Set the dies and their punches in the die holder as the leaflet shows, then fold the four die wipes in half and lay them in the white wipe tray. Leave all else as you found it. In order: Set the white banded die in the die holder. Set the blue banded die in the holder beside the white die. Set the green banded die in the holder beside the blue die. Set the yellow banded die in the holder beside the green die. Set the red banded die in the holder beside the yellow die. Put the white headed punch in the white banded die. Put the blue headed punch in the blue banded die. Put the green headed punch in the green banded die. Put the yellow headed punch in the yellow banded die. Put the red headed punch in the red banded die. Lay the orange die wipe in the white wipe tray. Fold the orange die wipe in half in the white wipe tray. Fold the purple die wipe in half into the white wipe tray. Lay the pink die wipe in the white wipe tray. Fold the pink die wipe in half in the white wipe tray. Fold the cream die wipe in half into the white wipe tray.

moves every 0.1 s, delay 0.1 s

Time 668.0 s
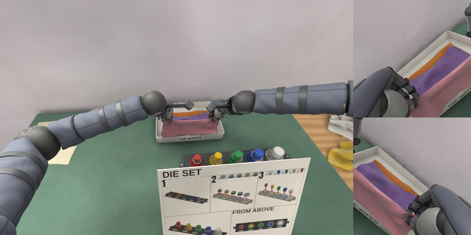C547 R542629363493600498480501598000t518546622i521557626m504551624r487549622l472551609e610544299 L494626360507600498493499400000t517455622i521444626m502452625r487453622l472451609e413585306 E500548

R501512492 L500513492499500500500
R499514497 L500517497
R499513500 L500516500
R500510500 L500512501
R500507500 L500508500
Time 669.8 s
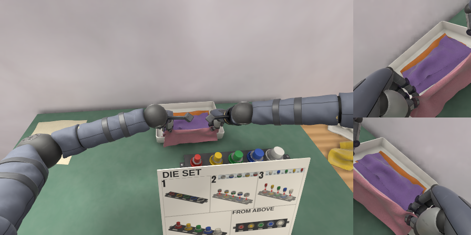C547 R542638360493600496480502598000t518546622i521557626m504551624r487549622l472551609e610550300 L494637357507600497493497400000t517455622i521444626m502452625r487453622l472451609e413589304 E500548

R500509500 L500512499
R500510500500499500500 L500513499
R500510500 L500512499
R500509500 L501510499
R500506500 L501508499
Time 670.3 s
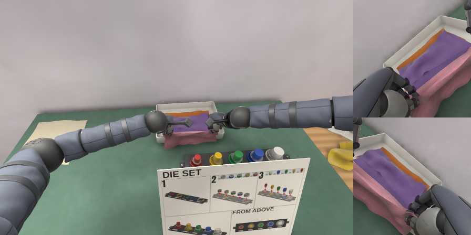C547 R542644360493600496479503598000t518546622i521557626m504551624r487549622l472551609e609553301 L494643357507600497493497400000t517455622i521444626m502452625r487453622l472451609e414592302 E500548

R500504500 L500505500
R500503500 L500503500
hold
hold
hold
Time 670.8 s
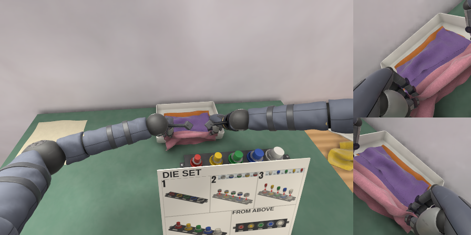C547 R542646360493600496479502598000t518546622i521557626m504551624r487549622l472551609e608554301 L495646357507600497493497400000t517455622i521444626m502452625r487453622l472451609e414593302 E500548

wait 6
Lt503469482
R500499500t501523488i499480492m501496498r500502500l500501500 Lt502476487i499518492m502506496r500498500l500498500
Rt499506497i499491496m500501500r500506500l500505500 L499499500t499492497i499509497m502499499r500494500l500494500
R499498500t497491502i499501499m500507501r500510500l500509500 L499499501t497508501i499498499m501490500r500491500l499488501
R499498500500501500500t495491502i496500499r500508500l500507500 L500498501501500499500t496508502i497500500m501492500l500494500
R499497501t496485502i498505499m500510501r500509500l500508500 L500498501t497515502i498495499m501487500r501492499l500491500
R500497501t498491501i499504500m500505501r500504500 L500497501t499509501i499497500m501494500r500495500l501496500
